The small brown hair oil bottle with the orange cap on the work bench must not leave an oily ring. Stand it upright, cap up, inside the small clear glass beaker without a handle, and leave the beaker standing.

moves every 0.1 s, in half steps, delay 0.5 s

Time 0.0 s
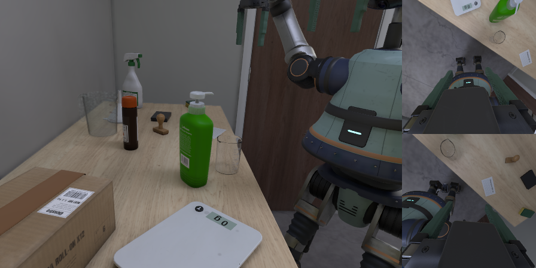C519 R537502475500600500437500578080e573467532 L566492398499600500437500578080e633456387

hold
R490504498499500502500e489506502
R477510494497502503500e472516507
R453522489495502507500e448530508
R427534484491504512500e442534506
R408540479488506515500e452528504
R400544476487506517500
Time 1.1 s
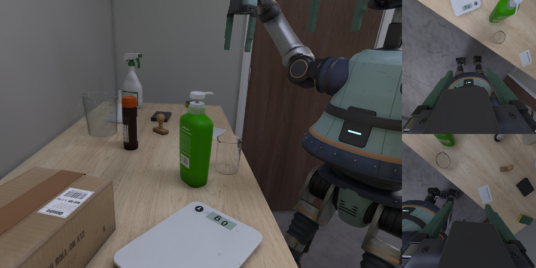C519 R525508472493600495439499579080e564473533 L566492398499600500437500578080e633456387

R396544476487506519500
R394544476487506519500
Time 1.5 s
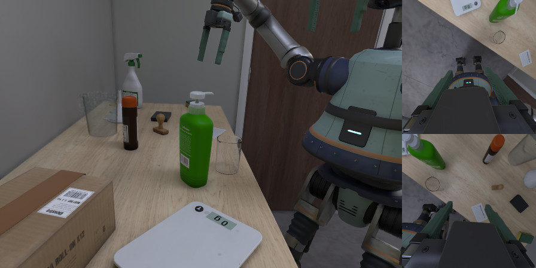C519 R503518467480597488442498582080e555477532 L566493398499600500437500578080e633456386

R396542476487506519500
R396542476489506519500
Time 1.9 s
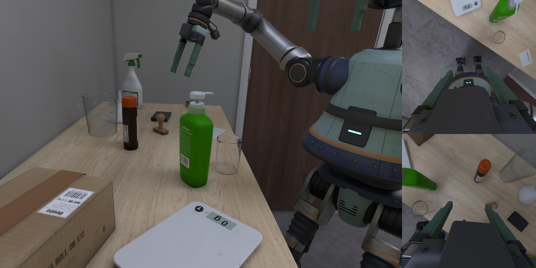C519 R480528463467592480446499584080e547481529 L566492398499600500437499578080e633456386

R457516490495502509500
R477508494496502505500
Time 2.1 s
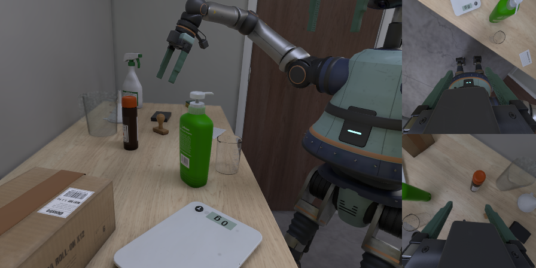C519 R469533460461589477448499585080e543483526 L566492398499600500437500578080e633456386

R491502497
hold
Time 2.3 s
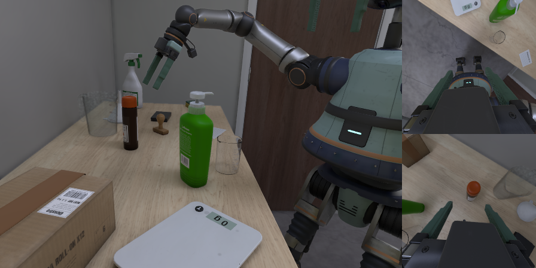C519 R458538458455586475450499587080e539485522 L566492398499600500437500578080e633456386

hold
R498502499
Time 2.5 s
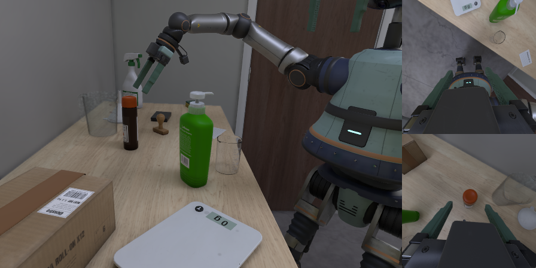C519 R451540457452583473450500587080e536487520 L566492398499600500437500578080e633456386

R493514495
R488530491
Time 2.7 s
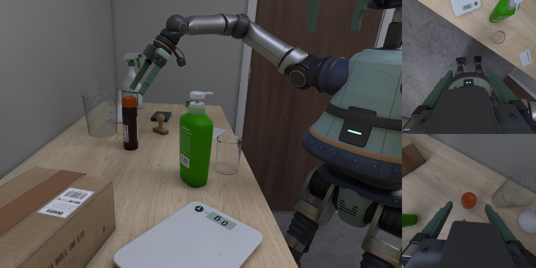C519 R450541456451582472451500587080e535487519 L566492398499600500437500578080e633456386

R478556485501500503500
R468576482
R468574482
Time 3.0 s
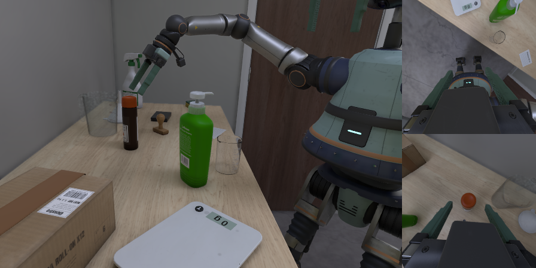C519 R449541456450582472451500587080e534487518 L566492398499600500437500578080e633456386

R476558485500500500460
R484536490
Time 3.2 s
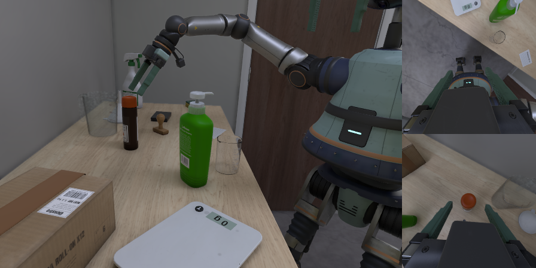C519 R449542456450582472451500587080e534488518 L566492398499600500437500578080e633456386

R491516495
R498506499
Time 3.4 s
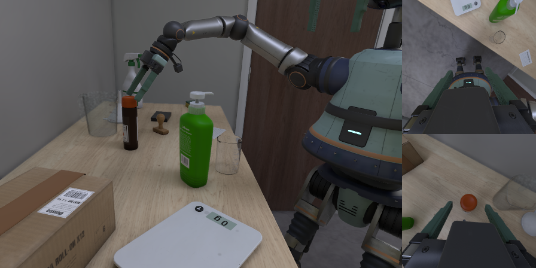C519 R447547454450582472451500587080e532489516 L566492398499600500437500578080e633456386

hold
hold
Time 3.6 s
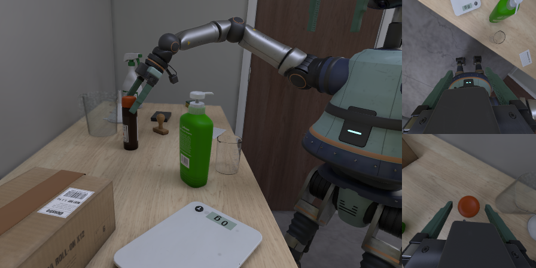C519 R443556452450582472451499587080e529492512 L566493398499600500437500578080e633456386

hold
R500488500
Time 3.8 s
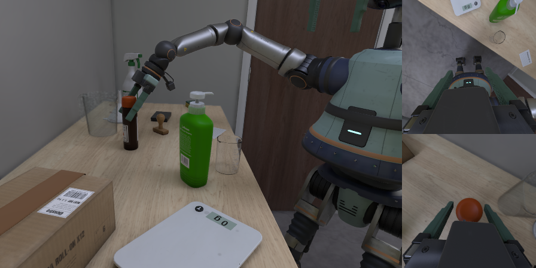C519 R441560451450582472451499587071e527493509 L566493398499600500437500578080e633456386

R500470500
R501442498499500502490
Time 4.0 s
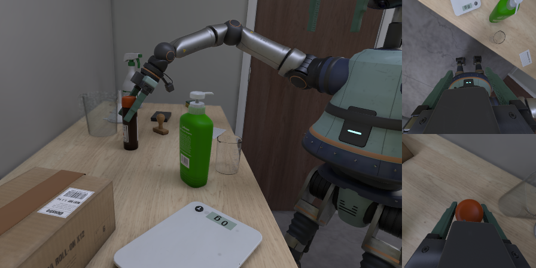C519 R441561451450582472451499587053e527494509 L566492398499600500437500578080e633456386

R505418498
R520406492
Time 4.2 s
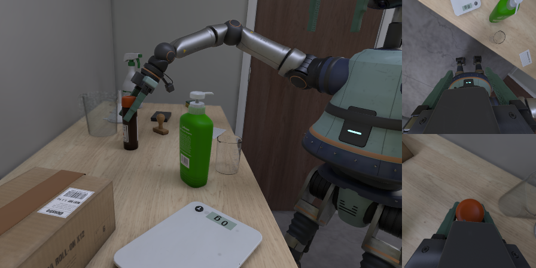C519 R441561451450582472451499587046e527494509 L566492398499600500437500578080e633456386

R537406486
R560422477
